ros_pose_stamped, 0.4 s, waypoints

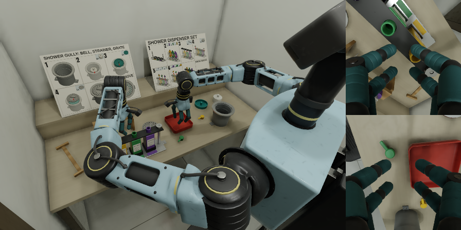R 493 -123 131, 0 0 -100, 94 -33 0, 31, tips 18 -24 131, 19 24 131, -19 24 131, -19 -24 131. L 567 163 188, 0 0 -100, -52 85 0, 18, tips 19 17 131, 19 -17 131, -19 -17 131, -19 17 131. Base. Camera 40 425 778, 51 -55 -66, -70 -72 6
right_pose: {position: {x: 0.4927, y: -0.1230, z: 0.1312}, orientation: {x: 0.816, y: 0.578, z: -0.001, w: 0.000}}
right_gripper: {position: 0.0310}
right_thumb: {thumb_x: 0.0183, thumb_y: -0.0236, thumb_z: 0.1312}
right_index: {index_x: 0.0186, index_y: 0.0236, index_z: 0.1312}
right_middle: {middle_x: -0.0186, middle_y: 0.0239, middle_z: 0.1309}
right_ring: {ring_x: -0.0186, ring_y: -0.0236, ring_z: 0.1311}
left_pose: {position: {x: 0.5666, y: 0.1625, z: 0.1878}, orientation: {x: 0.270, y: -0.963, z: -0.001, w: 0.001}}
left_gripper: {position: 0.0178}
left_thumb: {thumb_x: 0.0186, thumb_y: 0.0171, thumb_z: 0.1313}
left_index: {index_x: 0.0186, index_y: -0.0170, index_z: 0.1310}
left_middle: {middle_x: -0.0186, middle_y: -0.0166, middle_z: 0.1313}
left_ring: {ring_x: -0.0186, ring_y: 0.0169, ring_z: 0.1308}
base: {forward: 0.0000, left: 0.0000, turn_left: 0.000}

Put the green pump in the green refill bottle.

right_pose: {position: {x: 0.4940, y: -0.1229, z: 0.1305}, orientation: {x: 0.816, y: 0.578, z: -0.002, w: 0.000}}
right_gripper: {position: 0.0313}
right_thumb: {thumb_x: 0.0183, thumb_y: -0.0238, thumb_z: 0.1312}
right_index: {index_x: 0.0186, index_y: 0.0237, index_z: 0.1311}
right_middle: {middle_x: -0.0186, middle_y: 0.0234, middle_z: 0.1311}
right_ring: {ring_x: -0.0186, ring_y: -0.0240, ring_z: 0.1312}
left_pose: {position: {x: 0.5680, y: 0.1627, z: 0.1872}, orientation: {x: 0.270, y: -0.963, z: -0.001, w: 0.001}}
left_gripper: {position: 0.0181}
left_thumb: {thumb_x: 0.0185, thumb_y: 0.0170, thumb_z: 0.1316}
left_index: {index_x: 0.0186, index_y: -0.0173, index_z: 0.1311}
left_middle: {middle_x: -0.0186, middle_y: -0.0169, middle_z: 0.1314}
left_ring: {ring_x: -0.0186, ring_y: 0.0172, ring_z: 0.1309}
base: {forward: 0.0506, left: -0.0037, turn_left: -0.037}
